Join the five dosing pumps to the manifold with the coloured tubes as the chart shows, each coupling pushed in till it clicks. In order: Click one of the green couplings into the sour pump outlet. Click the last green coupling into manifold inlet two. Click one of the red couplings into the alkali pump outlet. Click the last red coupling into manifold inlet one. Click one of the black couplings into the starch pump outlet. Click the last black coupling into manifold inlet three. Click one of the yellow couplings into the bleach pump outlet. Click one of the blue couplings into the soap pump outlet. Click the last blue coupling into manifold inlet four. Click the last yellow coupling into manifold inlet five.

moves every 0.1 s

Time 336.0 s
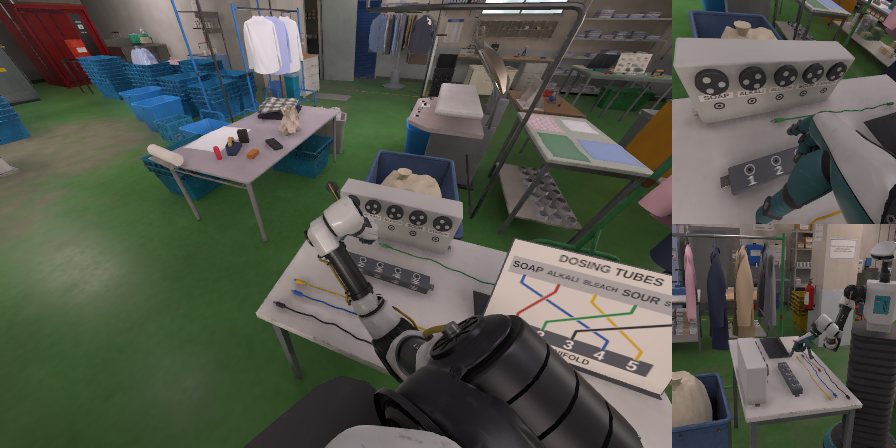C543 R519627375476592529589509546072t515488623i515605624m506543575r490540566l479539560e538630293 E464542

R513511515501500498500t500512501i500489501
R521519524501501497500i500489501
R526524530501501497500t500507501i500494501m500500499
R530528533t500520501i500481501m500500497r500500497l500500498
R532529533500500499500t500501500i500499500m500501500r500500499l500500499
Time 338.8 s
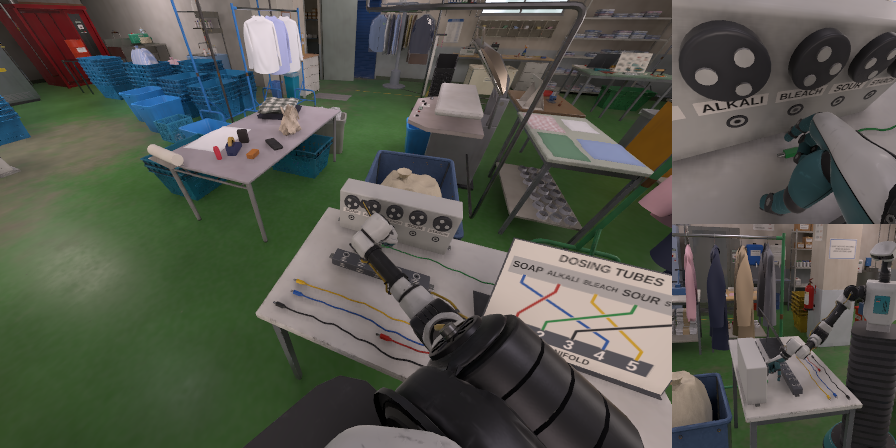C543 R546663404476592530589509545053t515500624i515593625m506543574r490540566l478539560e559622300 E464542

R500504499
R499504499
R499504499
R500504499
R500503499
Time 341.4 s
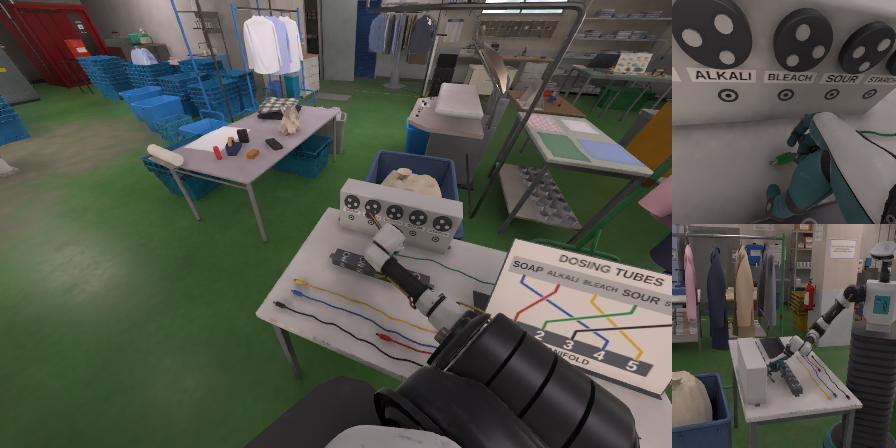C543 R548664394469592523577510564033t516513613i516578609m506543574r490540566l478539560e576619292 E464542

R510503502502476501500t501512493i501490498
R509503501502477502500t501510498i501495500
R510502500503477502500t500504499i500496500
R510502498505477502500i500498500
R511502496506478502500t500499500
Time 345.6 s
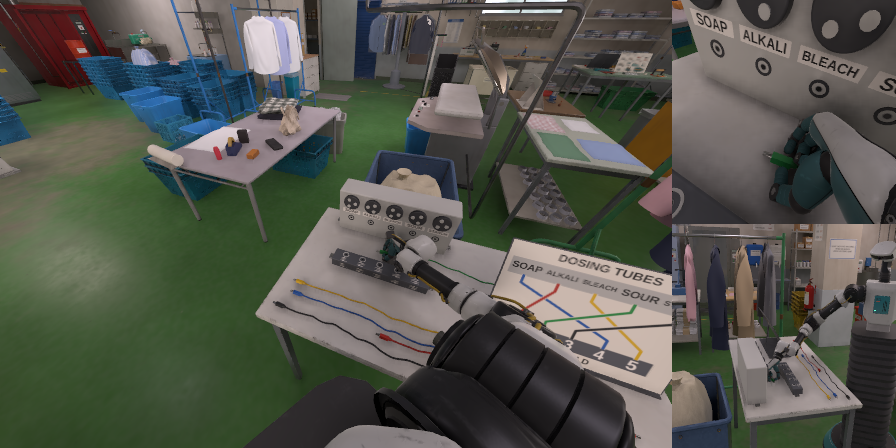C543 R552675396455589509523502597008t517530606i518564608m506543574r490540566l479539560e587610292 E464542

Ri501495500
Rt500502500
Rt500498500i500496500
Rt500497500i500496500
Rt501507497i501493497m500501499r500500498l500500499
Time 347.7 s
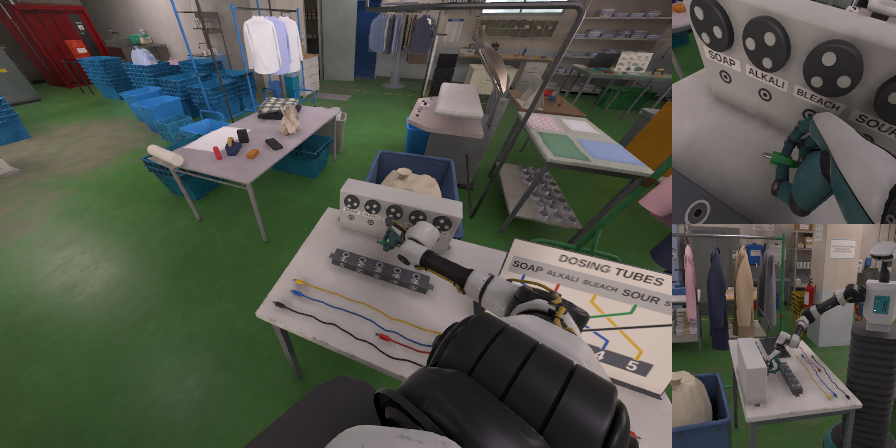C543 R550660396458590508525504597003t517534606i520557607m506545562r490542556l478542551e595599294 E464542

R475457497495506490500t502511494i501490495
R471448495497506490500t502514492i501488493
R470444493499505492500t503516490i502486492
R469442492501502494500t503518489i501484491
R469442492503500496500t504520487i500483489
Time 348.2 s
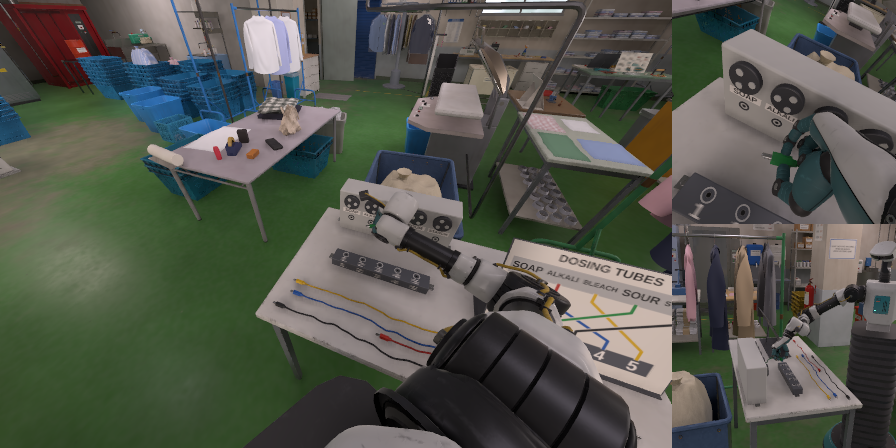C543 R537634393473596507534503594002t517534606i519557607m506545562r490543556l478542551e591599302 E464542

R468444491505497498500t504522486i503481487
R467444491506495499500i504481487
R466446491507492500500
R465447491508490501500
R463448490508487501500t503520487i503482488
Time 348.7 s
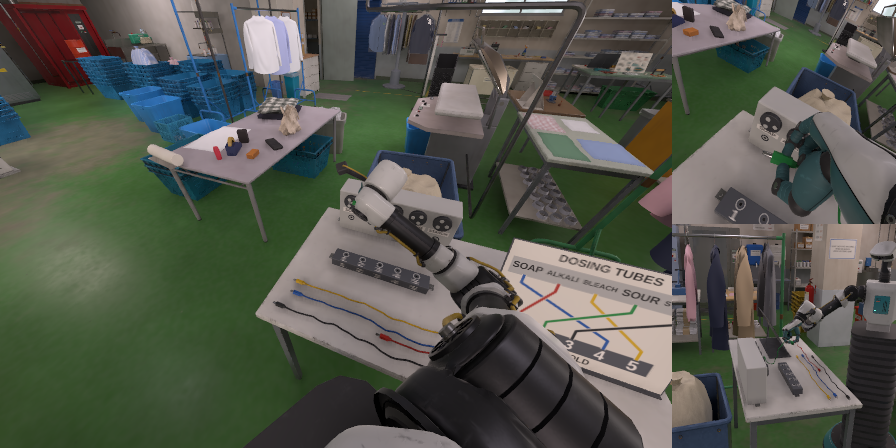C543 R520606389472595516524491597002t517535606i519557607m506545562r490543556l478542551e577605309 E464542

R462449490509486502500t503516491i503485491m500500499r499501499l500501499
R461450489510484502500t502511494i501489494
R461450488511483502500t502509495i501491495
R461451486511483502500
R462452483512483502500m500500501l500499501
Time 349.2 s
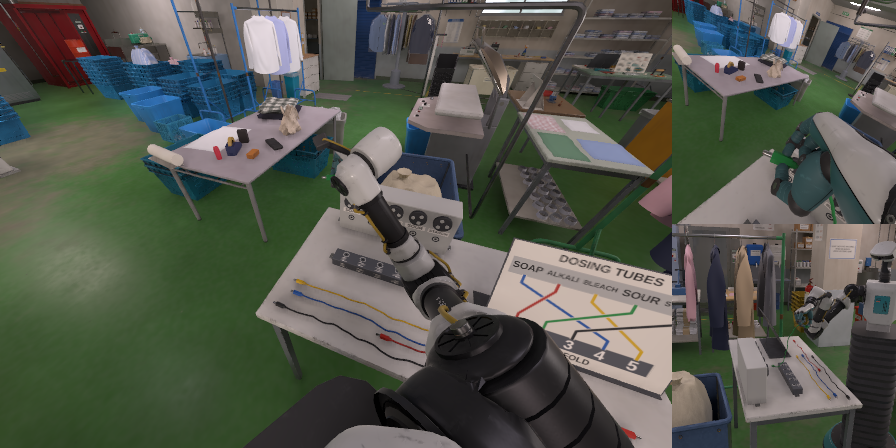C543 R500580384464590524496473596003t518534606i518558607m506545562r490543555l478543550e552609318 E464542

R463451479513483502500
R465451476514482501500
R467451473515482501500
R469452470516483501500
R471452468518484501500
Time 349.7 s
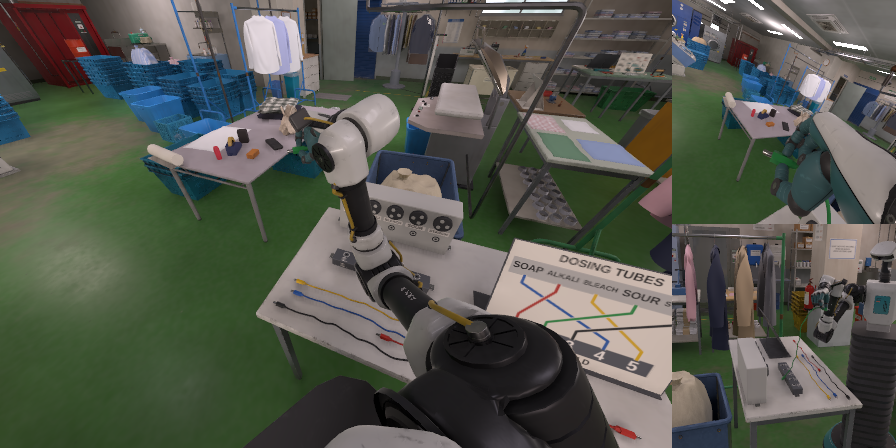C543 R482554372453582533468449580003t518534606i518557607m506545562r490544555l477542551e526605323 E464542

R473452466519485500500
R481457466517489502500
R491465468514497505500
R505482478506506507500
R518505494495515508500t501511494i502490495r500500501l501500500
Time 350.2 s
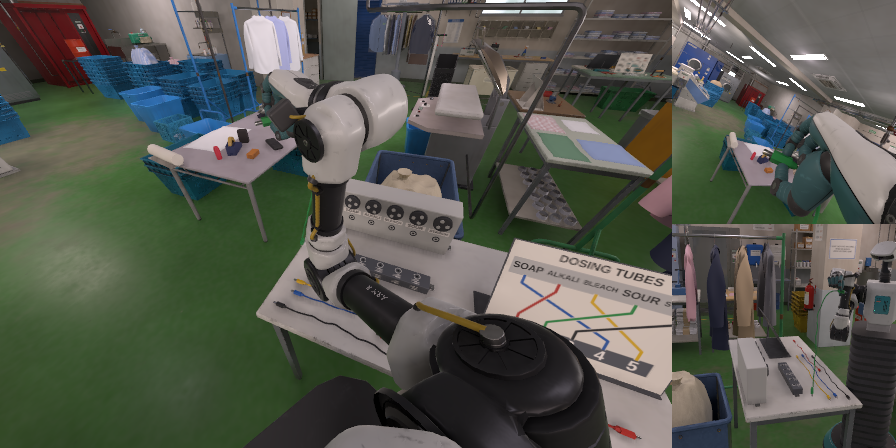C543 R475535358445568548464429560003t518534606i519557607m506545562r490544555l477542551e500598319 E464542

R527522509488521509500t501514492i502488493
R531530516486524508500t501516491i503486492
R533533519486525505500t502518489i501484490
R534535521486525503500t504520488i498484489
R535537522487525502500t505522486i503481487
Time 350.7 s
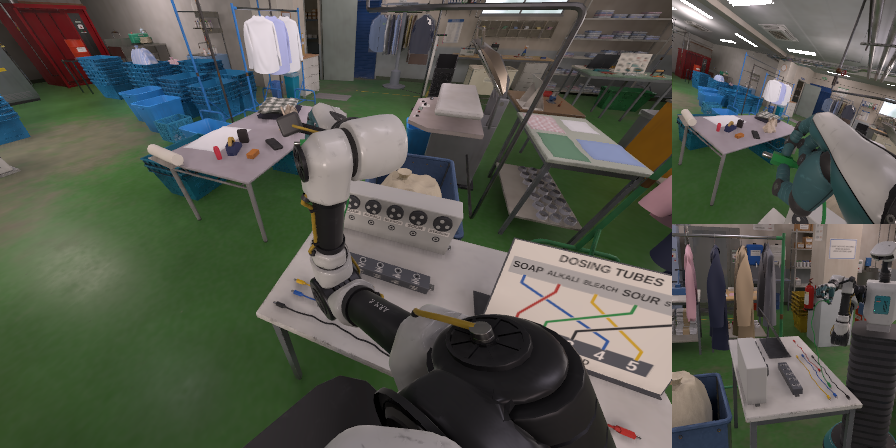C543 R491551366457574552503444582002t517534606i519557607m506546563r490543556l478542551e506608314 E464542

R536539524488525501500i504481487
R537539525489525499500
R538539525489525498500t503521486
R538539524490525498500
R538539524491524499500
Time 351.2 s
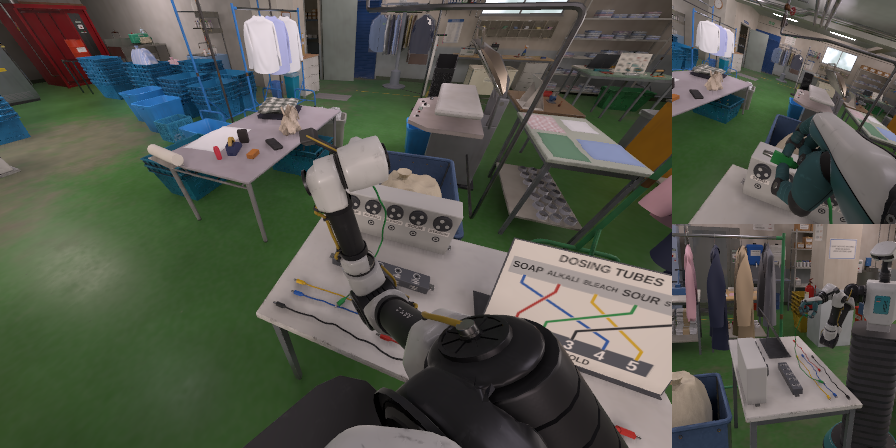C543 R512573380480584550541461583002t518535606i519557607m506546563r490543556l478542551e528616312 E464542

R538539522492523499500
R539540520493522499500
R540541518494522500500
R539541516495522501500
R538542513495522502500
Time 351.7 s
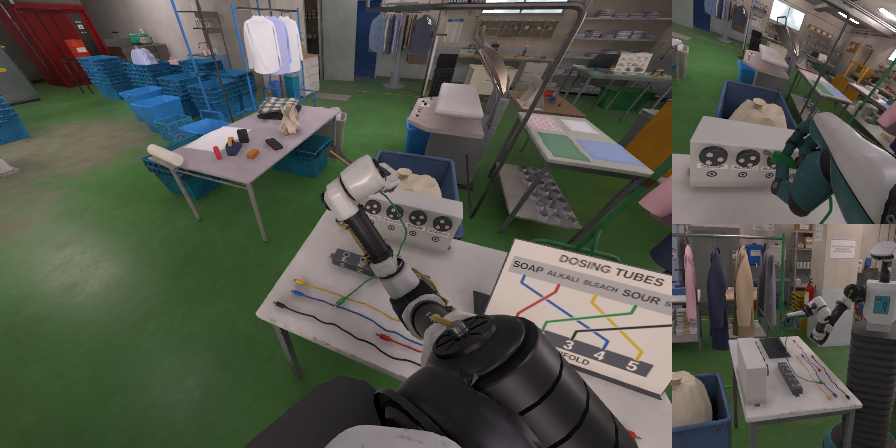C543 R534596390498590543572471564002t518535606i519557607m506546563r490543556l478542551e550618310 E464542

R539544511496522504500
R539546508497523505500
R537546505497524506500
R534548502498525508500
R531548499500525509500
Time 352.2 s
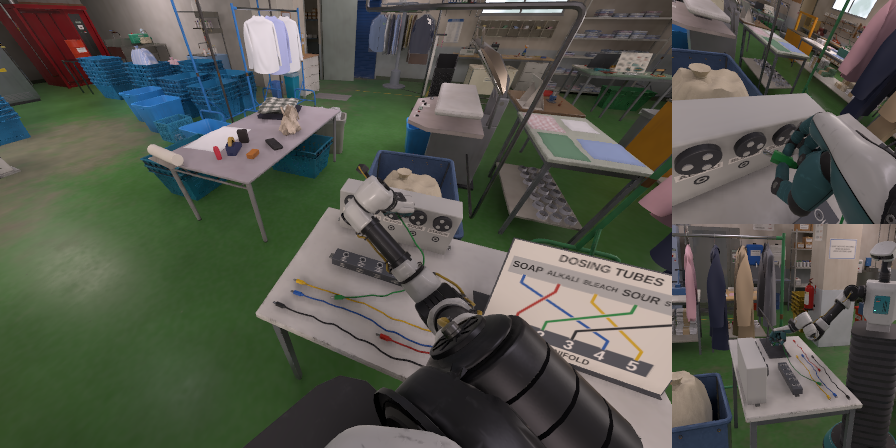C543 R554622394505593536594483529002t518535606i519557607m506546563r490543556l478542551e563616306 E464542

R528547495502526510500
R525545493503526510500
R522544492503526510500
R519542492504526510500
R518540494505525510500
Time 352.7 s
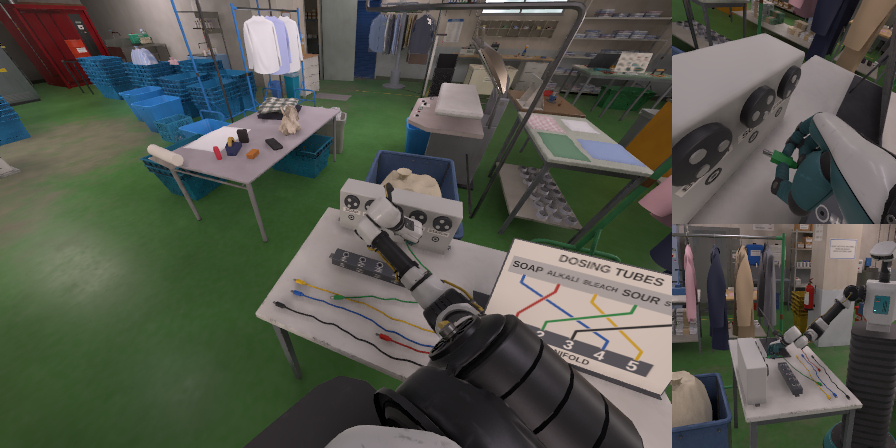C543 R568647392506592538598501482002t518535606i519557607m506546563r490543556l478542551e566617303 E464542

R519535500505523510500
R517524507504517508500
R512511513502510504500
R506502512
R502498505
